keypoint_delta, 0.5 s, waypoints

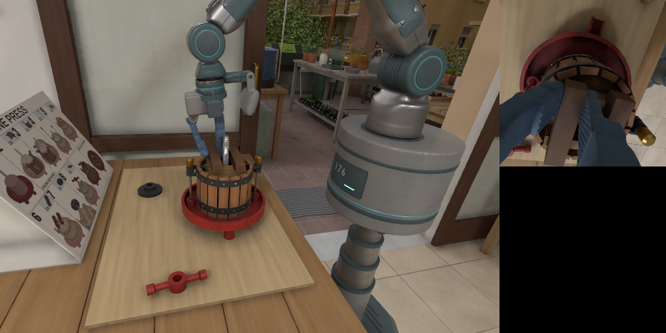R -60 281 648, 12 99 2, 97 -12 23, 22. Base. Camera 466, 3 44 90, 100 -7 0

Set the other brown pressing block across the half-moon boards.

R499500500488502496517497504 B500500500
